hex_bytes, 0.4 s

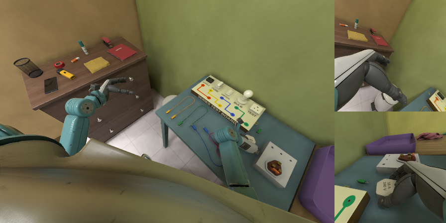R 443 597 192, 59 67 46, 61 0 -79, 41, tips 15 8 125, 15 85 126, 6 44 74. L -198 398 405, 81 39 44, 51 -9 -86, 96, tips 15 12 123, 21 -106 124, 4 -106 125. Base. Camera 617, 0 84 54, 100 0 0

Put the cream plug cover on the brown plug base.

8007FE80E800800800AC67FF8358008017A1800800800800800800800800800800000800800800800800800800800800800800800
